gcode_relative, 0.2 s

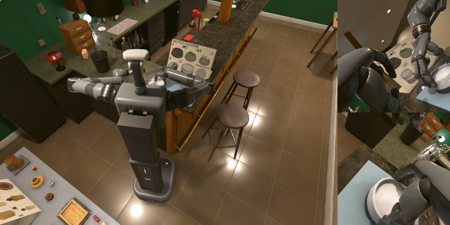R 545 -14 46, 2 1 -100, 43 90 2, 85, tips 16 -3 124, 28 97 125, 6 100 124, -14 43 57. L 547 143 125, 46 -55 -70, -37 59 -71, 10, tips 18 -28 108, 26 -65 109, 6 -44 75, -13 -40 66. Base. Camera -642 -262 1131, 61 9 -78, 14 -99 0

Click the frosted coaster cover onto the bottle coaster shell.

T1 G91 G1 X-0.2 Y0.6 Z7.2 A0.0 B0.0 C0.0 S70.3
T2 G91 G1 X0.0 Y0.0 Z0.0 A0.0 B0.0 C0.0 S9.8
